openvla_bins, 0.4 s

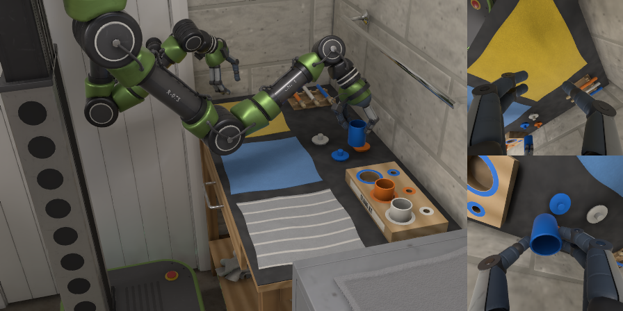R 340 -80 1495, 22 72 65, -72 -34 61, 40, tips 0 -29 145, 12 28 146, -12 29 146. L -10 -231 1756, 38 74 55, 55 -66 52, 54, tips 0 36 146, 12 -35 146, -12 -35 146. Base. Camera 1649, -5 -85 -53

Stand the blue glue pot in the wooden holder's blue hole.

131 164 76 128 128 128 51 128 128 128 128 128 128 128 128 128 128 128 128 128 128 128 109 128 128 128 128 128 128 128 128 128 128 128 128
